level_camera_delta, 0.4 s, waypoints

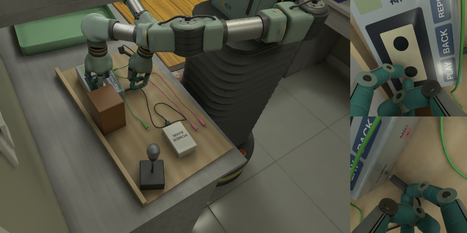R -92 766 735, -29 94 -18, 79 34 52, 12, tips 0 29 102, 7 1 143, -6 1 143. L -202 717 678, -6 100 -6, 71 9 70, 23, tips 0 -28 102, 13 -8 147, -13 -9 147. Base. Camera 1578, 8 79 61, 100 -10 0

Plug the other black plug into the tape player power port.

R494500497500499500498i489498493m512499494 L502509499500500499505t500500500i502494502m497500502 B500500500
